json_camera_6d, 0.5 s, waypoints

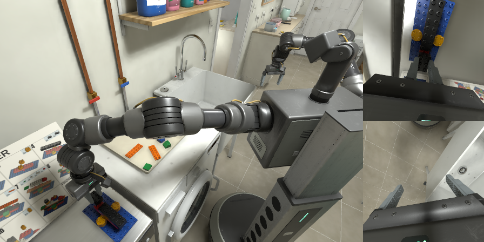R 587 -250 1269, -3 77 63, -99 7 -14, 110. L -306 266 677, -3 77 64, -56 51 -65, 25. Base. Camera 733, 3 -77 -63
{"right": {"position": [0.587, -0.250, 1.269], "rotation": [0.149, 0.630, -0.762, -0.988, 0.069, -0.137], "gripper": 0.110}, "left": {"position": [-0.306, 0.266, 0.677], "rotation": [0.831, 0.375, -0.412, -0.556, 0.514, -0.653], "gripper": 0.025}, "base": [0.000, 0.000, 0.000]}

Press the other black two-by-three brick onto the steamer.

{"right": {"position": [0.588, -0.249, 1.270], "rotation": [0.150, 0.631, -0.762, -0.988, 0.068, -0.137], "gripper": 0.110}, "left": {"position": [-0.306, 0.279, 0.687], "rotation": [0.831, 0.377, -0.408, -0.555, 0.515, -0.654], "gripper": 0.000}, "base": [0.000, 0.000, 0.000]}
